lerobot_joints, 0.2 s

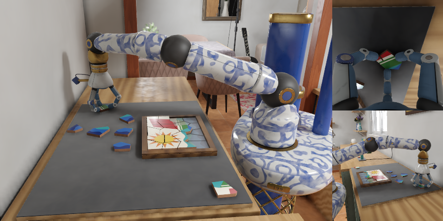R joints 63 67 -61 48 54 86 79, 122 -619 17, 0 0 -100, -100 5 0, 41, tips 0 -31 133, 24 13 133, -24 13 132. Torso joints 468. Base. Camera 941 0 407, -85 -37 -37, -39 92 0
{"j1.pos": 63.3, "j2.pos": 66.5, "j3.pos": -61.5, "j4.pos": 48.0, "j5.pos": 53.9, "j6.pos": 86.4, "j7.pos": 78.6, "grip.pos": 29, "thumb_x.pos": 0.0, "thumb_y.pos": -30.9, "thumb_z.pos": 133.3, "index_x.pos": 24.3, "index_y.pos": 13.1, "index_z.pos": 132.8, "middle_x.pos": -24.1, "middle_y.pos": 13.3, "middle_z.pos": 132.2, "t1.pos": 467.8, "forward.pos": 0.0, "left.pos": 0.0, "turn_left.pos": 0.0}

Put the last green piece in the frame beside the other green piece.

{"j1.pos": 63.3, "j2.pos": 66.5, "j3.pos": -61.5, "j4.pos": 48.1, "j5.pos": 53.9, "j6.pos": 86.4, "j7.pos": 78.6, "grip.pos": 19, "thumb_x.pos": 0.0, "thumb_y.pos": -28.1, "thumb_z.pos": 131.3, "index_x.pos": 17.8, "index_y.pos": 10.6, "index_z.pos": 129.8, "middle_x.pos": -18.7, "middle_y.pos": 10.6, "middle_z.pos": 130.1, "t1.pos": 467.8, "forward.pos": 0.0, "left.pos": 0.0, "turn_left.pos": 0.0}
